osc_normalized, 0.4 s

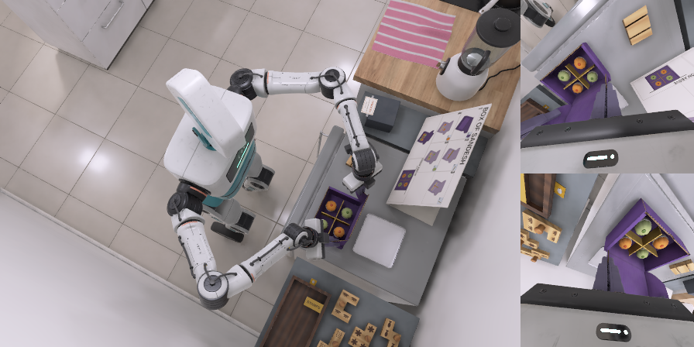R 550 -129 983, 51 22 -83, -41 91 -1, 2. L 565 77 1024, 14 -7 -99, 51 86 1, 2. Base. Camera 480 -330 2388, -20 23 -95, 91 40 -9

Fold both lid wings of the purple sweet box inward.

[-0.038, 0.065, -0.012, 0.014, -0.069, -0.428, 1.00, -0.055, -0.051, -0.012, -0.023, -0.072, 0.428, 1.00, 0.000, 0.000, 0.000]
